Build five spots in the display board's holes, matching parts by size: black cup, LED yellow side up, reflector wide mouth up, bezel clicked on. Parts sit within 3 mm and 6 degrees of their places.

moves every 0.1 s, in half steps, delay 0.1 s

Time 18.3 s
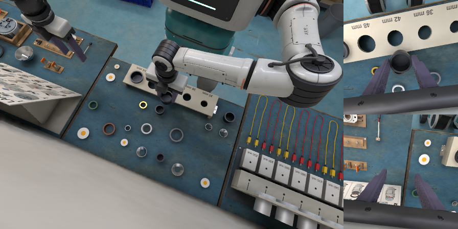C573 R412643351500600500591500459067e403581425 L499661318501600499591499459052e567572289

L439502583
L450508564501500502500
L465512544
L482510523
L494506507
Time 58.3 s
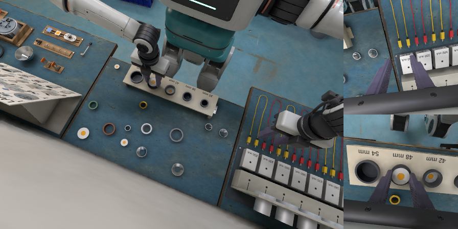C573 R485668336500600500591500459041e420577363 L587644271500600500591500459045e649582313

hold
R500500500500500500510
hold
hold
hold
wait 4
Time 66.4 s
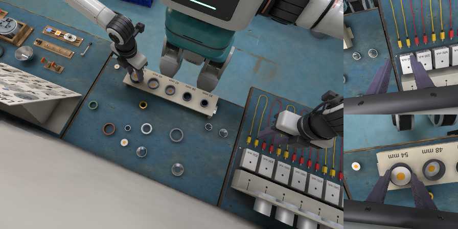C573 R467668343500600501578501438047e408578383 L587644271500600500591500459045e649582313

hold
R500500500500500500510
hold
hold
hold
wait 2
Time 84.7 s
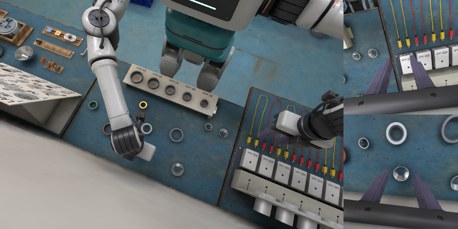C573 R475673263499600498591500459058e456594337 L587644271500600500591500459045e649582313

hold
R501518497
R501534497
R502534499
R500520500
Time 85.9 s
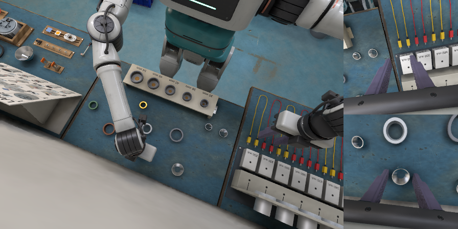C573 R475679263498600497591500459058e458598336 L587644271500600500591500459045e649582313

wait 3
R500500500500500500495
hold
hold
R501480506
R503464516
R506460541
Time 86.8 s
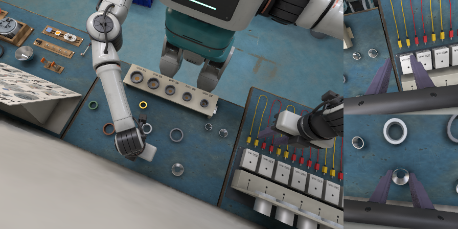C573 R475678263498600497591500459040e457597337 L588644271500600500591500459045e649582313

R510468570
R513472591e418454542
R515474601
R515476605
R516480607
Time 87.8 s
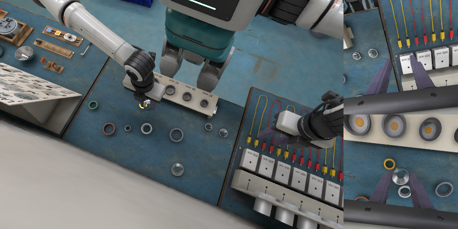C573 R482664311498600496591500459040e424579357 L587644271500600500591500459045e649582313

R515496601
R511506583
R509512559
R505512531
R502508510
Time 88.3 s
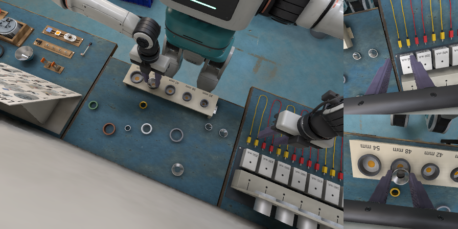C573 R485664335498600496591500459040e419577364 L587644271500600500591500458045e649582313

R501504502500500500500
hold
hold
hold
R500504500
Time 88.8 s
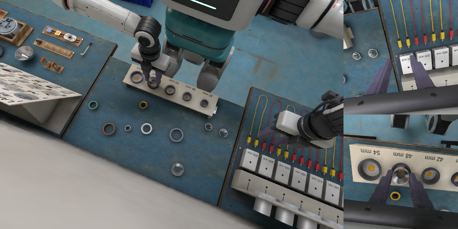C573 R486665336498600496591500459040e419577364 L587644271500600500591500459045e649582313

R500508500
R500510500
R500510500
R500510500
R500512500
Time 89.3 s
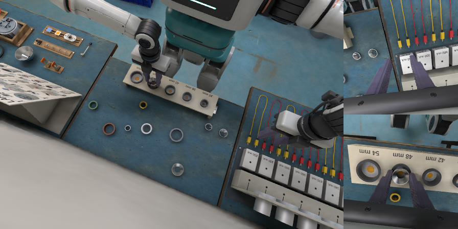C573 R486667336498600497591500459040e419578363 L587643271500600500591500459045e649582313

hold
hold
hold
R500500500500500500510
hold
hold
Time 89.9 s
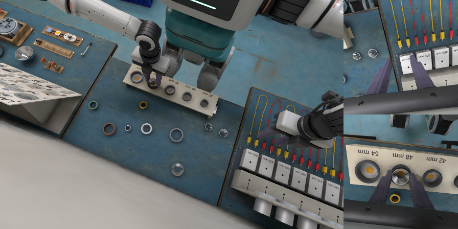C573 R486668336498600496591500459044e419579363 L587644271500600500591500459045e649582313

hold
hold
hold
R498484496
R493470490
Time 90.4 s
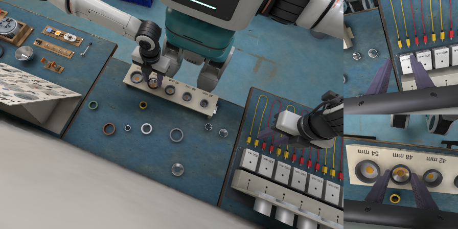C573 R486668336498600497591500459050e419579363 L587644271500600500591500459045e649582313

R481474467
R471488445502500499497
R461498428e502500499
R454506418e506506493
R452510414500500500500e508512488
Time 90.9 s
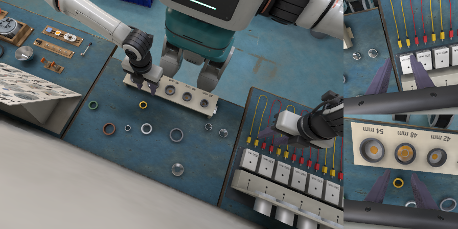C573 R478664323499600498591500459050e418577365 L587644271500600500591500458045e649582313

R452514414502500499500e511516482
R452516414500500500493
R453520416500500500500
R456520417500500500500
R458522422
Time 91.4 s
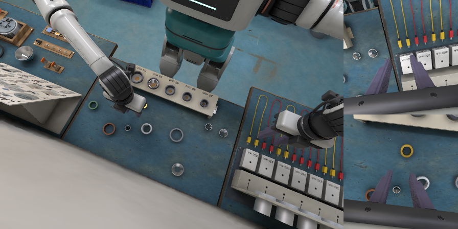C573 R465668299500600500591500459040e422582359 L587643271500600500591500459045e649582313

R468524440
R477522460498500501500
R488514479
hold
hold
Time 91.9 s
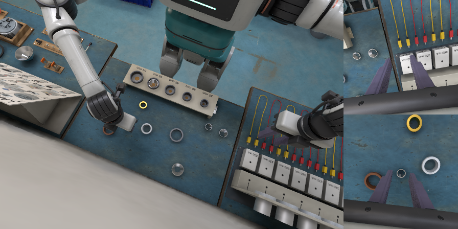C573 R459673287500600501591500459040e427588353 L587644271500600500591500458045e649582313

hold
R499518498
R501534497
R502532499
R500520500
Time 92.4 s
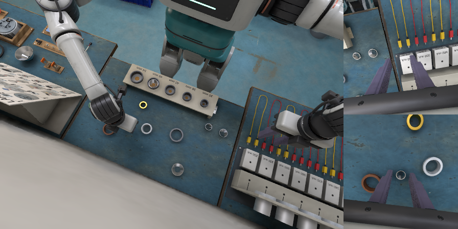C573 R459677287500600500591500459040e428590353 L587644271500600500591500459045e649582313

hold
R500502500
hold
R500500500500500500478
hold
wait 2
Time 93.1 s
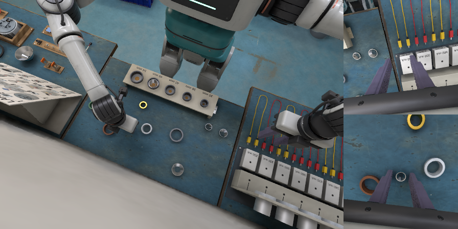C573 R459679287500600500591500459030e428591352 L587644271500600500591500459045e649582313

hold
hold
R500500500500500500494
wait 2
R511482504
R526464508
R553460515
R579468524e517472488
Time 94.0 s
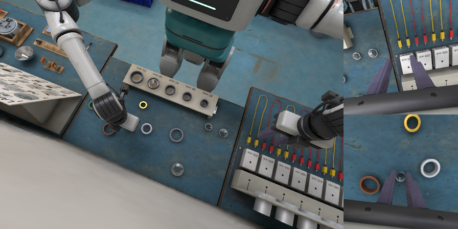C573 R462675288500600500591500459023e428589353 L587643271500600500591500459045e649582313

R592474529e525472482
R595476530
R597480531
R597482531
R598486532
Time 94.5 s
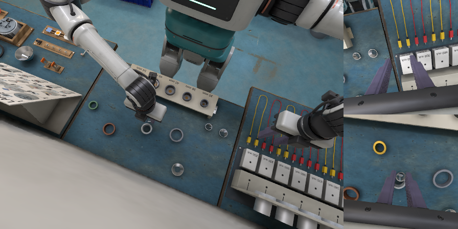C573 R486668295499600500591500459023e435583348 L587644271500600500591500459045e649582313

R600486532
R599488530
R597490531
R597490531
R597492531
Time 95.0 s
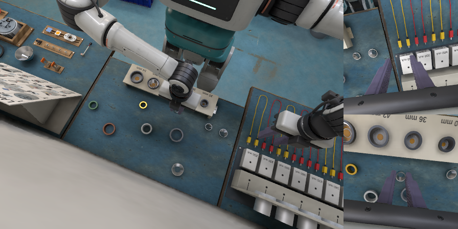C573 R513665304499600500591501459023e449581340 L587644271500600500591500459045e649582313

R596496529
R592498529
R574502523
R553506515
R527506507e519498498
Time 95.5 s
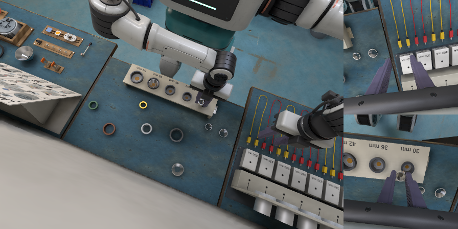C573 R536663311499600500591501459023e468581335 L588644271500600500591500459045e649582313

R508506503
hold
hold
hold
R500504500
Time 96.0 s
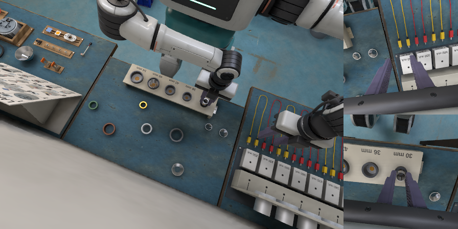C573 R541665313500600500591500459023e471581334 L587644271500600500591500458045e649582313

R500508500
R500508500
R500508500
R500512500
R500514500
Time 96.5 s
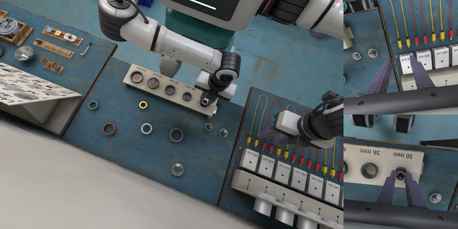C573 R541667313500600500591500459023e471582334 L587644271500600500591500459045e649582313

hold
hold
R500500500
hold
R500500500500500500510
R500500500500500500509
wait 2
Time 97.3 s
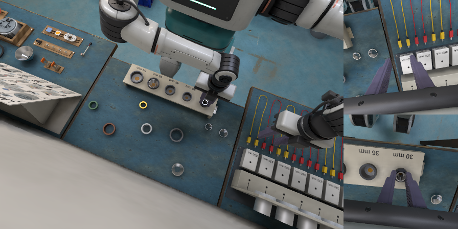C573 R541668313500600500591500459031e471583334 L587644271500600500591500459045e649582313

hold
hold
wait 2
R492484501 L479504507
R481468506 L456512514
R456464514 L435528521
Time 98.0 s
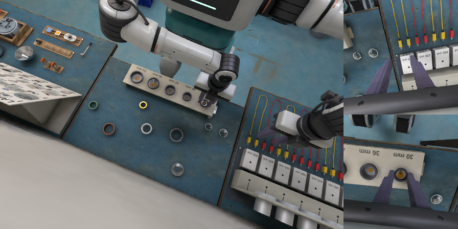C573 R540667313500600500591500459032e470582334 L586644272500600500591500459045e649582313

R428472520 L424544526500500500505
R409478526 L424556526
R401478529 L429566528501500502507e451494459
R398480531 L444576527e458500466
R398482531 L462580522
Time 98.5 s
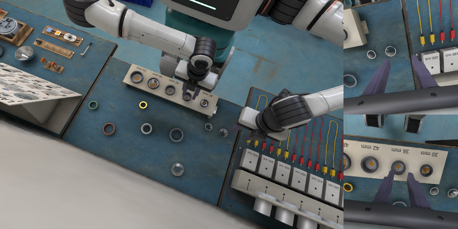C573 R521659319500600499591499459032e450576341 L567657278501600500591499459052e637579302

R398484531 L481570515
R397484529e414486567 L495554509
R395484530e418486577 L502528504
R396484532 L500508500
R398484531
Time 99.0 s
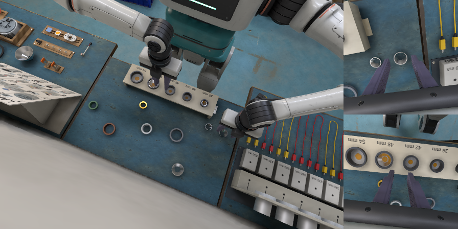C573 R492654327501600499591499459032e425572358 L562673282500600500591500459052e631582297

R397486529
R397486529
R397486529
R397486529e462506601
R396486532
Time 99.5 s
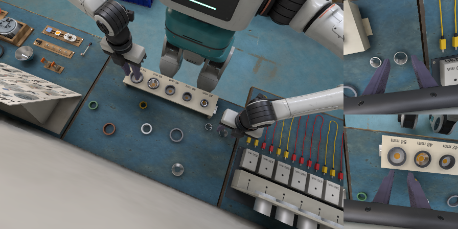C573 R464650335501600500591499459032e408575385 L562673282500600500591500459052e632582297

R398486531
R397486529
R397486529
R397486529
R397488529
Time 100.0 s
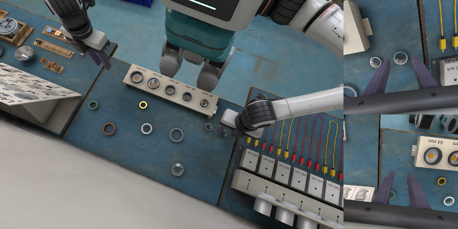C573 R436646344501600500591499459032e402580411 L562673282500600500591500459052e632582297

R402488527
R420490523
R444492517
R470496507
R489500500
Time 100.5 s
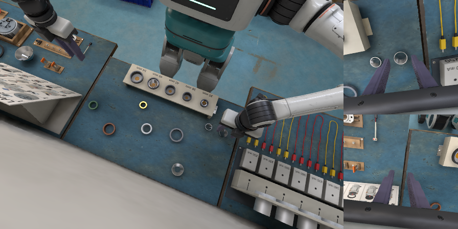C573 R413644350501600500591499459032e403585425 L562673282500600500591500459052e632582297

hold
hold
L501518502
L501534502
L500532500
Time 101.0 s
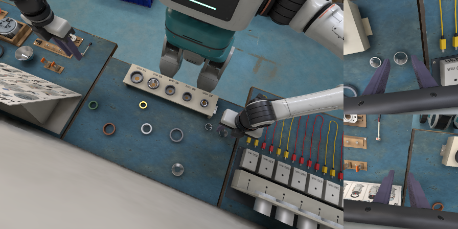C573 R412644351500600500591500459032e403585425 L562673282500600500591500459052e631583297

L500520500
L501510502
hold
hold
L500500500500500500478
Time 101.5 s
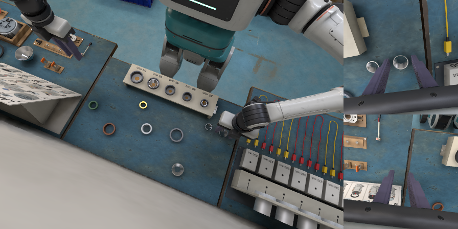C573 R412644351500600500591500459032e403585425 L562679282500600500591500459052e630585296

hold
hold
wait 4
L497500499500500500494
hold
L500500500
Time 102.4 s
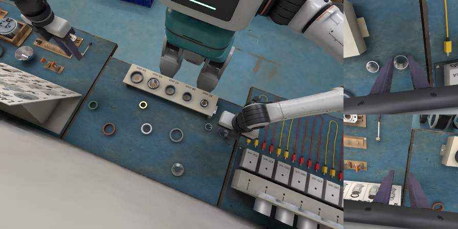C573 R412643351500600500591500459032e403585425 L562679282500600500591500459035e630585296

hold
L500496500
L496474502
L491450509
L472442526e487472495
L450444540e461466482
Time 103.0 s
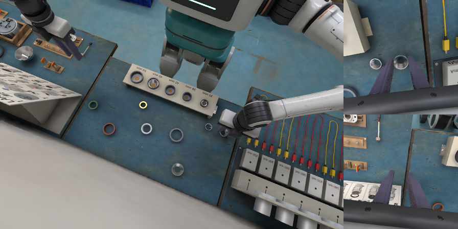C573 R412644350500600500591500459032e403585425 L561674283500600500591500459035e631583296

L430454554e439468473
Re501496502 L421468562e424472468
L419478568e412476470
L415484569e409478473
L415492569e402484478
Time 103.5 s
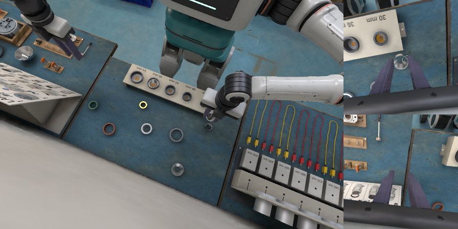C573 R412643350500600500591500459032e403584425 L542662298501600500591499459035e613574289

L414496567e392490485
L414498567e393494491
L416502567e393498500
L418506566e394502508
L421508564e401508514
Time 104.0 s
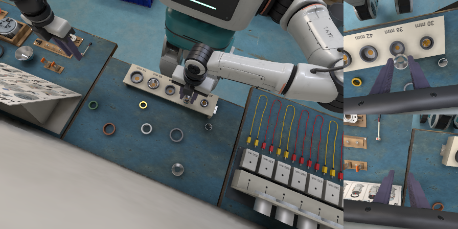C573 R412643351500600500591500459032e403584425 L519661316501600500591499459035e583571286

L435512551e422508516
L455514536
L477512517
L493506503
hold
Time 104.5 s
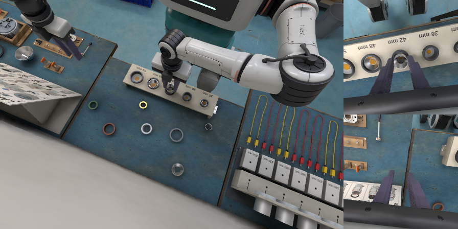C573 R412644351500600500591500459032e403584425 L504664328501600500591499459035e564573290

hold
hold
L500504500
L501508502
L501510502
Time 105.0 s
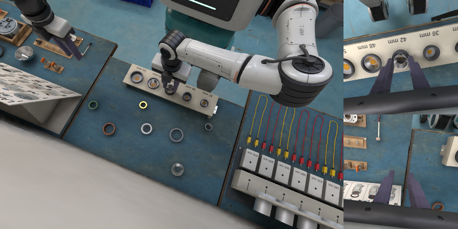C573 R412643351500600500591500459032e403584425 L504665328500600500591500459035e564574290

L500510500
L500512500
L500512500
L500508500
hold
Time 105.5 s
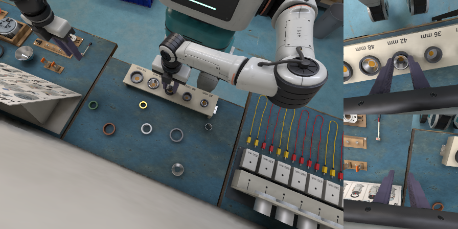C573 R412644351500600500591500459032e403584425 L504668328500600500591500459035e563575290

hold
hold
L502500499500500500510
L502500499500500500509
L500500500
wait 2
